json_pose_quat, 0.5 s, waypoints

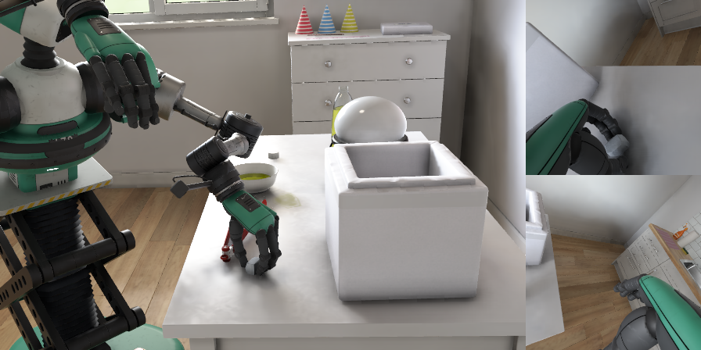R 599 -71 349, 0 0 -100, 100 0 0, 96, tips 15 -12 123, 21 106 124, 4 106 125, -13 107 122, -28 104 102. L 611 141 15, 1 3 -100, -98 -20 -2, 27, tips 14 -22 125, 24 -65 125, 6 -63 126, -10 -41 66, -22 -39 60. Camera 1305 -445 524, -70 62 -34, 67 74 -4
{"right": {"position": [0.599, -0.071, 0.349], "rotation": [0.000, -0.707, -0.707, 0.000], "gripper": 0.096, "thumb": [0.015, -0.012, 0.123], "index": [0.021, 0.106, 0.124], "middle": [0.004, 0.106, 0.125], "ring": [-0.013, 0.107, 0.122], "little": [-0.028, 0.104, 0.102]}, "left": {"position": [0.611, 0.141, 0.015], "rotation": [0.014, -0.773, 0.634, 0.006], "gripper": 0.027, "thumb": [0.014, -0.022, 0.125], "index": [0.024, -0.065, 0.125], "middle": [0.006, -0.063, 0.126], "ring": [-0.010, -0.041, 0.066], "little": [-0.022, -0.039, 0.060]}}

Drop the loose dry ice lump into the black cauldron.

{"right": {"position": [0.599, -0.070, 0.348]}, "left": {"position": [0.612, 0.142, 0.013], "rotation": [0.016, -0.773, 0.634, 0.006], "gripper": 0.005, "thumb": [0.015, -0.028, 0.124], "index": [0.024, -0.057, 0.125], "middle": [0.006, -0.059, 0.125]}}
